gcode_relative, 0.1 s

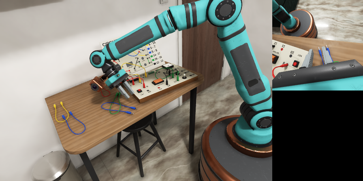R 190 645 852, -43 -44 -79, -70 72 -2, 30. Base. Camera -513 671 1298, 85 -8 -52, -18 -97 -15

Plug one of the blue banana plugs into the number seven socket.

G91 G1 X0.0 Y-0.2 Z-6.4
